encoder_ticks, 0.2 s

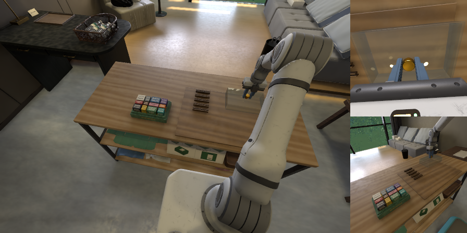R joints 13 49 82 0 49 -12, 672 -145 112, 0 0 -100, -2 -100 0, 25. Torso joints 549. Base. Camera -5 163 770, 56 11 -82, 19 -98 0
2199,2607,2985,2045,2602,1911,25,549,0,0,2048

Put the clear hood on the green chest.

2170,2548,3013,2045,2633,1940,13,549,0,0,2048
